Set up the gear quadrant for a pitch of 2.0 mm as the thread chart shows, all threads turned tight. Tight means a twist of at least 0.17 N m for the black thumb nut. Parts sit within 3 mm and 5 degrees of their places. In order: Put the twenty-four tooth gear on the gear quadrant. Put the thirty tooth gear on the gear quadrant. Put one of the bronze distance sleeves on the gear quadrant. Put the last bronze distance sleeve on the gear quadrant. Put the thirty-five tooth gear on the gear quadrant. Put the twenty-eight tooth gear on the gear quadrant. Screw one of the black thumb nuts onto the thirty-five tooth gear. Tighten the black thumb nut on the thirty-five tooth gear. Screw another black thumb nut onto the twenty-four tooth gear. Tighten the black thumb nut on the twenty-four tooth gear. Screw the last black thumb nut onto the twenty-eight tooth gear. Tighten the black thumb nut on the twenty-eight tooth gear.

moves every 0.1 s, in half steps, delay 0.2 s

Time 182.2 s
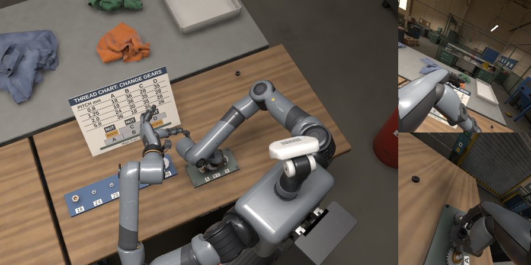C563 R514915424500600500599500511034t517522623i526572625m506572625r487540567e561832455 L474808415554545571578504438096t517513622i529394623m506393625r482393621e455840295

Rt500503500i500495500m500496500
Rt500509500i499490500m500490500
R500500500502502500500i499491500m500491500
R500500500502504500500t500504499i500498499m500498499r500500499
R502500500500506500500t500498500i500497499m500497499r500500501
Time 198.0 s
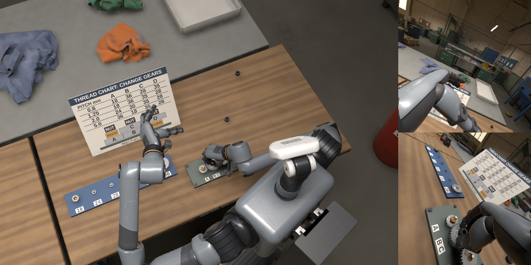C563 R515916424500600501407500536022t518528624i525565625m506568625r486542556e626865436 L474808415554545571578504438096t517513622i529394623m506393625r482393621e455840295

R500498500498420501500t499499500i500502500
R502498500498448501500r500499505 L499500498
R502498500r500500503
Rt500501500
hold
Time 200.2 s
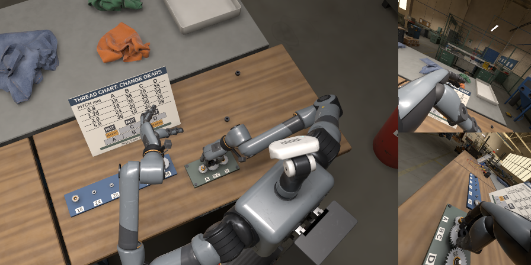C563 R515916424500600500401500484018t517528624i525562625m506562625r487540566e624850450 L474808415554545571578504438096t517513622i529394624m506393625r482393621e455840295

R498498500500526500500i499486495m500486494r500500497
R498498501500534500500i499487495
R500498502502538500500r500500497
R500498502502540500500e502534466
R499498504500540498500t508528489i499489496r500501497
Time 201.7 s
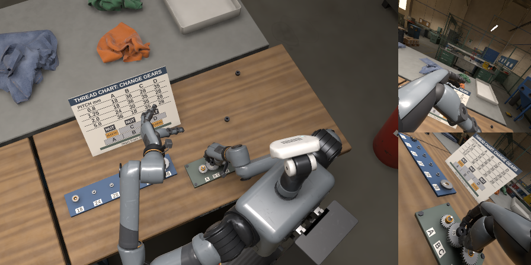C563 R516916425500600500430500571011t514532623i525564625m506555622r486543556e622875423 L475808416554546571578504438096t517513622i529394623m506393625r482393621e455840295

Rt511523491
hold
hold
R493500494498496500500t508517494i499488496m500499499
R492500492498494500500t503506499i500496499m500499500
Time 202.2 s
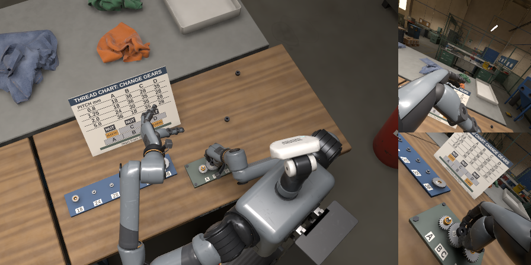C563 R516916425500600500437499577011t515532623i525564625m506555623r486543556e621876423 L475808415554546571578504438096t517513622i529394623m506393625r482393621e455840295

R494498492500488500500t499500500i500501500m500501500
R494498492500480500500t500499500i500501500
R494500492498460500500t500499500i500502500m500502500
R494500492498438500500t501498500i500502500m500503500
R494500492498422501500t501495500i501505500m500509501r500499502e525436574
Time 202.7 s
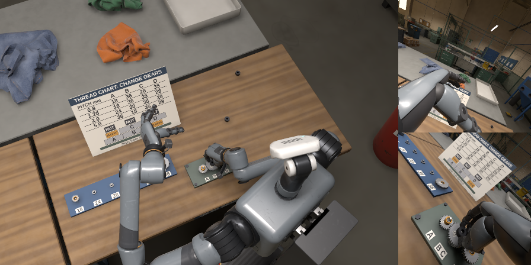C563 R516916425500600501428500570015t514530623i525566625m506556622r486543556e623873427 L475808416554546571578504438096t517513622i529394623m506393625r482393621e455840295

R498500493498414501500t502494500m500512501r500499505e518422585
R501500496498414500500t503495500i500502500m500512501r500497506
R502498500498420500500t502498500i500499500m500506501r500498506
R501498502498450501500t501501500m500500501r500499505
R501500502498482501500r500500504
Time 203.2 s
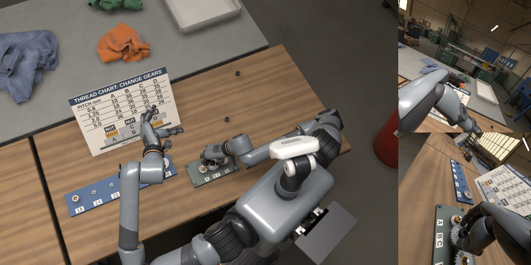C563 R515916424500600501400500504031t516523624i526570625m506571624r487540562e625854447 L474808415554545571578504438096t517513622i529394624m506393625r482393621e455840295

L502498500
hold
L499500498
hold
hold
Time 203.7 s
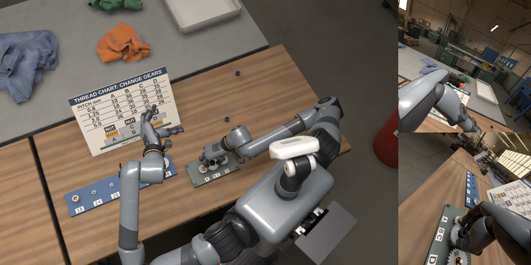C563 R515916424500600500401500489028t517525624i526569625m506569625r487540566e625852449 L474808415554546571578504438096t517513622i529394624m506393625r482393621e455840295

R500500498t500502500i500496500m500497500
Rt500505500i499494500m500494500
Ri499494500
R499500498500502500500t500504500i499493500m500494500
Rt500504500i499493500m500499500
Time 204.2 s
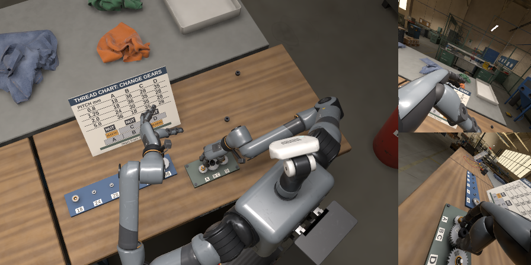C563 R515916424500600500401500490021t517527624i525565625m506565625r487540566e625852449 L474808415554546571578504438096t517513622i529394623m506393625r482393621e455840295

Rt500505499i500497499m500497499
R502500500500502500500t502516495i499493497m500493497r500500498
R502500500500504500500t503525491i499489495m500489495r500500497
R500500500500508500500t502519494i499491497m500491496
R498498500500514500500t502520493i499488496m500489495r500500497
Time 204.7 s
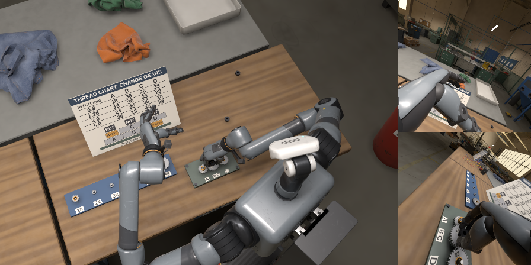C563 R515916424500600500400500491016t517530623i525562625m506563625r487540565e625853448 L474808415554546571578504438096t517513622i529394624m506393625r482393621e455840295

R498498500500524500500r500500497
R500498500500532500500t503521493
R500498502502536500500t504522492m500488495r500500497
R500500502502538499500t506525491i499488496m500487495
R500498502500540498500t507528489i499487495m500485493r500501497
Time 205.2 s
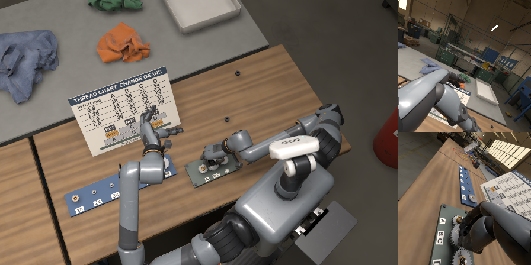C563 R515916423500600499401500512015t514530623i525560625m506563625r487540561e627860442 L474808415554546571578504438096t517513622i529394624m506393625r482393621e455840295

R499498504500540500500t509528489e494532466 L501500502
R501500504502540500500r500501498
R502500507502540500500i499490496m500484493r500501499
R502498507502540500500
R502498507502540499500
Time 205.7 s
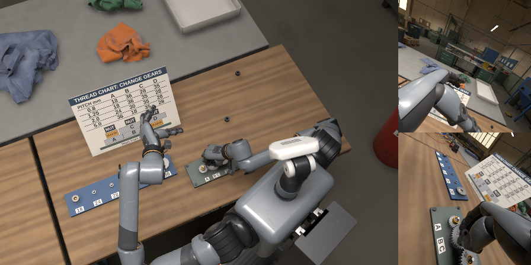C563 R514916423500600500410500543013t516531623i524558624m506564625r487541558e626867434 L474808415554545571578504438096t517513622i529394623m506393625r482393621e455840295

R506500510500536498500t502523491m500482492r500501499e482522473
R506500510500530498500e486516482
R508500510502518499500t501522492i500494498
Rt498520492i500494498m500481491
hold
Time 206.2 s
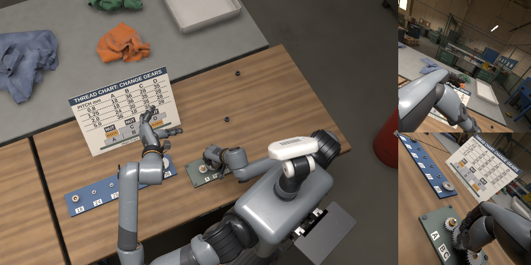C563 R514916423499600499428500570007t521536622i524554623m506564625r486543556e621874425 L474808415554545571578504438096t517513622i529394623m506393625r482393621e455840295

Rt497518493i500496498
Rt497513495i500497499m500486494
Rt499505499i500499500m500495499
Rt500499500i500501500m500501500
R510500509i500501500m500501500
Rt500499499i500501499m500501499
Rt499498499i500501499m500502499
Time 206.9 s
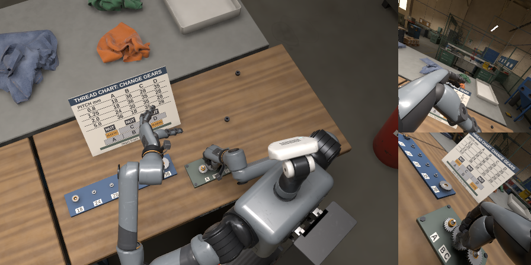C563 R514916423499600500430500572010t522535622i524556624m506566626r486543556e621875424 L474808415554545571578504438096t517513622i529394623m506393625r482393621e455840295

Rt498494500i501506499m500505499r500499502
Rt495486501i501514500m500509500r500499505
Rt493483501i502518501r500497506
Rt495488501r500498506
R499500498t498496501i500504501r500499505 L499500498
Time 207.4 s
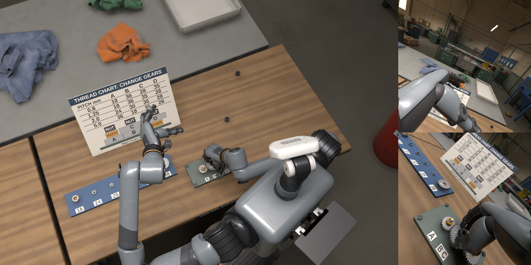C563 R515916424500600501431500572035t519521623i526571624m506574625r487541561e621875424 L474808416554546571578504438096t517513622i529394623m506393625r482393621e454840295

Rt500501500r500500504
Rt500503500
Rt500502500
R500496500
R500480500
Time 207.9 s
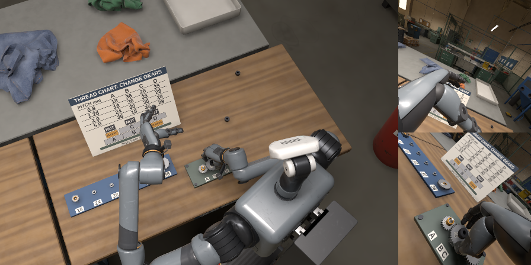C563 R515916424500600500431500572041t517518623i526576625m506575625r487540566e621875424 L474808415554545571578504438096t517513622i529394624m506393625r482393621e455840295

R501464504 L501500502
R502456525502498507500
R502458550507494514500
R509472570512492519500
R514490582516492525500
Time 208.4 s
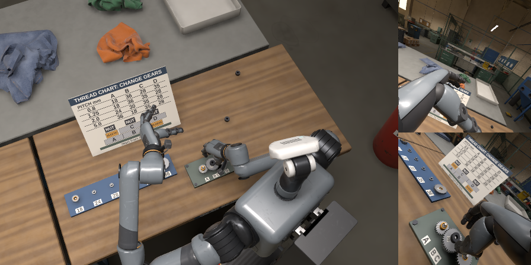C563 R515907429495600503429495570040t517519624i526575625m506575625r487540566e624872427 L474808415554545571578504438096t517513622i529394624m506393625r482393621e455840295

R519500587520492526500e566452515
R521504588522490520500
R527506589516490508500
R530508594509492498500
R534510593499492487500e516434551
